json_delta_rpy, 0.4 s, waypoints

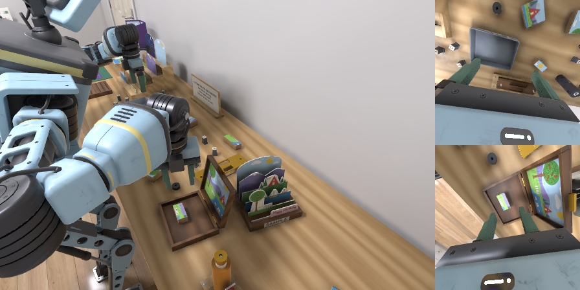R 280 -426 139, 2 5 -100, 94 -35 1, 49. L 390 202 156, 0 0 -100, 0 -100 0, 110. Base. Camera 113 -894 605, 42 69 -59, 84 -54 -4

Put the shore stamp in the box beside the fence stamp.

{"right": {"position": {"x": 78.7, "y": 50.2, "z": 62.2}, "rotation": {"roll": -0.6, "pitch": 0.1, "yaw": -17.6}, "grip": 0.56}, "left": {"position": {"x": 0.5, "y": -0.1, "z": -0.3}}, "base": {"forward": 0.0, "left": -0.2, "turn_left": 0.0}}
